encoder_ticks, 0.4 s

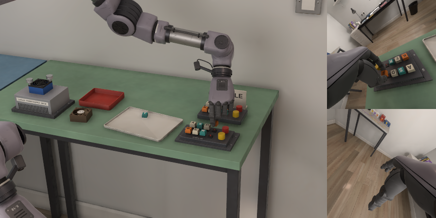R joints 21 22 82 23 -67 -3, 592 -425 190, 0 0 -100, 100 0 0, 96, tips 15 -12 123, 26 105 124, 5 106 125, -16 106 122, -40 102 103. L joints 26 28 51 63 -78 -90, 493 431 57, 0 0 -100, -42 91 0, 4, tips 14 -33 124, 21 -59 125, 5 -45 63, -12 -42 56, -28 -40 51. Torso joints 733. Base. Camera 1190 -923 860, -49 75 -45, 84 54 -3
2292,2295,2984,2307,1283,2013,96,15,-12,123,26,105,124,5,106,125,-16,106,122,-40,102,103,2343,2367,2629,2764,1158,1027,4,14,-33,124,21,-59,125,5,-45,63,-12,-42,56,-28,-40,51,733,0,0,2048

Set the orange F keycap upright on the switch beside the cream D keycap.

2292,2295,2983,2307,1283,2013,96,15,-12,123,26,105,124,5,106,125,-16,106,122,-40,102,103,2344,2361,2610,2763,1180,1025,0,18,-49,119,20,-43,119,5,-45,63,-12,-43,56,-27,-40,51,733,0,0,2048
